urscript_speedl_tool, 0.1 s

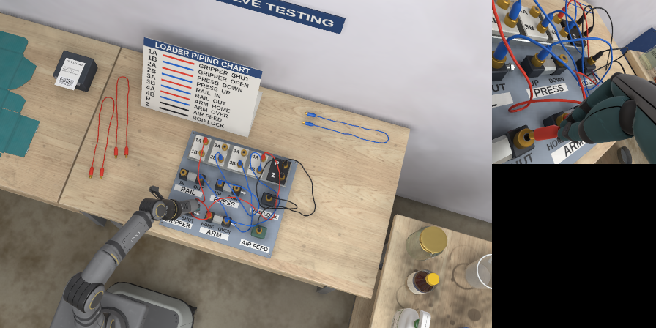R -155 1848 399, 0 100 2, 97 0 23, 0, tips 11 34 106, 14 43 105, 5 37 57. Base. Camera 1957, 2 96 29, 100 -2 0

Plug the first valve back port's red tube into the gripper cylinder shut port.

speedl(in_tool([-0.001, -0.010, 0.010, 0.00, 0.00, 0.00]), a=5)
rq_move(255)
set_thumb([0.000, 0.000, 0.000])
set_index([0.000, 0.000, 0.000])
set_middle([0.000, 0.000, 0.000])
set_base([0.000, 0.000, 0.00])
